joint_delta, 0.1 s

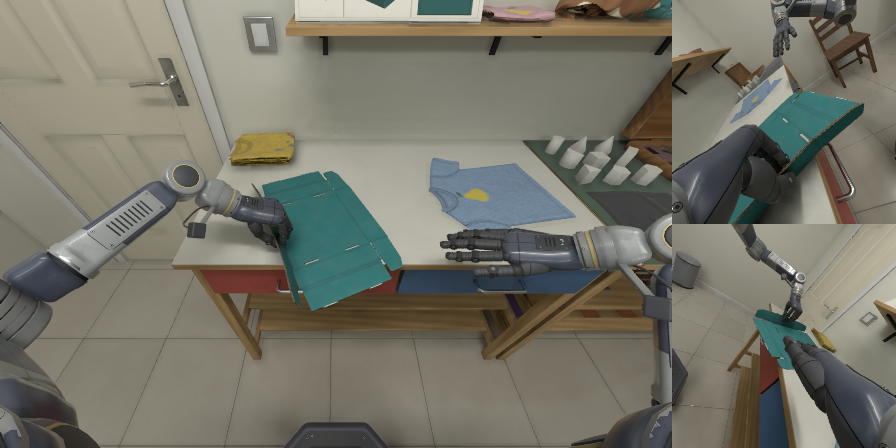R joints 81 50 -52 102 100 -102 -53, 382 -291 887, 10 24 -97, 36 89 26, 29, tips 56 104 74, 26 142 99, 4 153 102, -18 145 97, -40 120 89. L joints 49 75 -83 79 115 -67 -61, 516 131 838, 3 -19 -98, -14 97 -19, 0, tips 16 -36 124, 20 -51 125, 4 -49 125, -12 -46 121, -28 -49 110. Torso joints 452. Base. Head 0 46. Camera 114 -1 1315, 70 0 -72, 0 -100 0

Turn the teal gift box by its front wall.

R500500500500500500500499t500500500i500502497m500500500r500500501l499503496 L474502516448521447439500t498489496i500509496m500501500r500500500l500500500 B500500500 E500499
